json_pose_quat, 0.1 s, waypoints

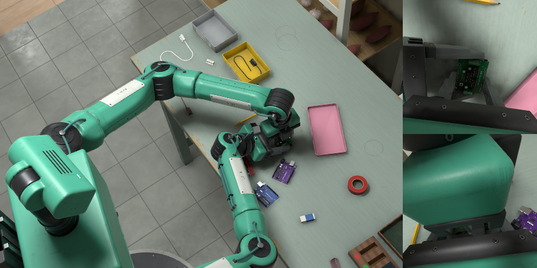R 671 211 17, 86 9 -50, 7 -100 -5, 74. L 673 200 19, 0 0 -100, 100 7 0, 52. Camera 329 -616 1595, 7 51 -86, 93 -35 -14
{"right": {"position": [0.671, 0.211, 0.017], "rotation": [0.041, -0.867, -0.018, -0.496], "gripper": 0.074}, "left": {"position": [0.673, 0.200, 0.019], "rotation": [0.001, -0.683, -0.730, 0.000], "gripper": 0.052}}

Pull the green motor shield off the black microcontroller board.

{"right": {"position": [0.672, 0.211, 0.013], "rotation": [0.041, -0.868, -0.019, -0.495], "gripper": 0.064}, "left": {"position": [0.673, 0.201, 0.023], "rotation": [0.001, -0.683, -0.731, -0.004], "gripper": 0.042}}
